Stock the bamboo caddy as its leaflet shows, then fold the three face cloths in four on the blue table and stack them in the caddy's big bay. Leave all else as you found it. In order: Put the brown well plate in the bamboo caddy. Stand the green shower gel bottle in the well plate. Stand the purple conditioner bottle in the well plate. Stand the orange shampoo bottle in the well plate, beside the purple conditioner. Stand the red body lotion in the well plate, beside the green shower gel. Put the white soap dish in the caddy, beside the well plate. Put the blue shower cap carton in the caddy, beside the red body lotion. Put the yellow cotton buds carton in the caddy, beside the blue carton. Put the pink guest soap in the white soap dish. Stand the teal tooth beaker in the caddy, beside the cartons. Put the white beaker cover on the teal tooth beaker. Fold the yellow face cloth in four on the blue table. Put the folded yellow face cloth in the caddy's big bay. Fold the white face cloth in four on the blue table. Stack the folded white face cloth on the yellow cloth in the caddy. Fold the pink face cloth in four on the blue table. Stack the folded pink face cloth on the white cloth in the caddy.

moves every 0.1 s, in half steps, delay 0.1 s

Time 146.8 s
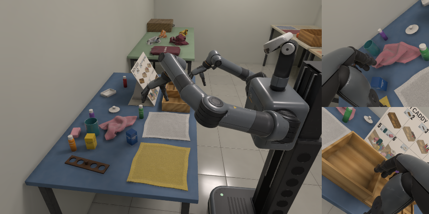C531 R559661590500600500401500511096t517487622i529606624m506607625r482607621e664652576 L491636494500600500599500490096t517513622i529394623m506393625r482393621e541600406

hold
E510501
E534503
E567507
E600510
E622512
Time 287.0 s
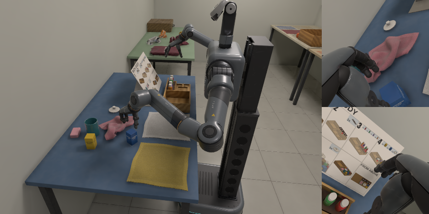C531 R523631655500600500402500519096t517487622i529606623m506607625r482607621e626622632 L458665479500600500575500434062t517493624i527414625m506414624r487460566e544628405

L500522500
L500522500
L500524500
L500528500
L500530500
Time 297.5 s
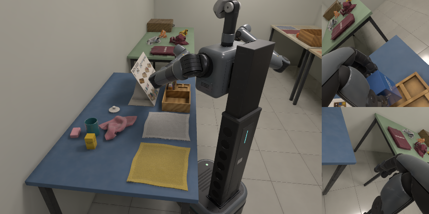C531 R629631667500600500439500579096t517487622i529606623m506607625r482607621e692622582 L538662650499600499489499401038t517482623i526428625m506428624r487458557e494634548

L498528506
L499516504
hold
hold
hold
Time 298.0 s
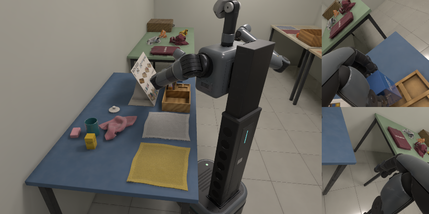C531 R629631667500600500438500579096t517487622i529606623m506607625r482607621e692622582 L537668652499600500489500401038t517482623i526428625m506428624r487458557e496635548

L498504499
L496508499501500498500
L493512500
L494512501
L497516500
L500518500502500501500t502487498r500499499
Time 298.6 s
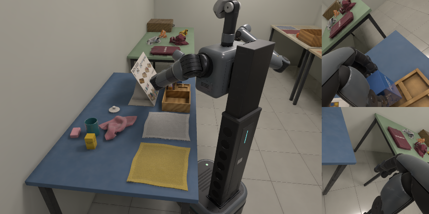C531 R629631667500600500438500579096t517487622i529606623m506607625r482607621e692622582 L536671652500600500489500401038t517482623i526428625m506428624r487458557e496636547

L498518499
L498518499
L500518500
L500516500
L500514500
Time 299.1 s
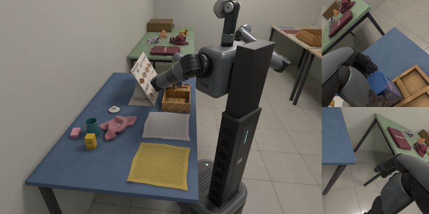C531 R629631667500600500438500579096t517487622i529606623m506607625r482607621e692622582 L536676652500600501489501401038t517482623i526428625m506428624r486457556e496638546

L500514500
L500512500
L500508500
L501504498
hold
